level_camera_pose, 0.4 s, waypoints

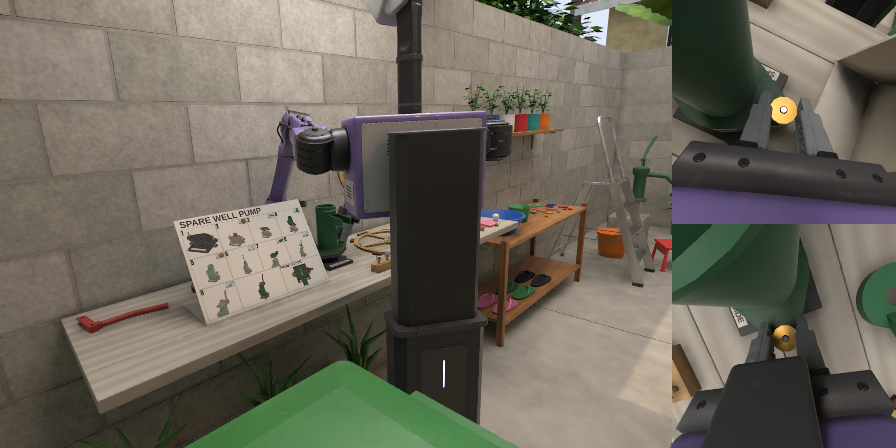R -1 400 1445, -37 90 -23, -52 0 85, 27. L -112 398 1349, 62 69 -37, -51 0 -86, 29. Base. Camera 1282, -1 23 97, 100 5 0
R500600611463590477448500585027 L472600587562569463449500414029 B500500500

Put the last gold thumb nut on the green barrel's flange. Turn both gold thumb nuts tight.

R500600611466590473438500578039 L472600587567568470459500409039
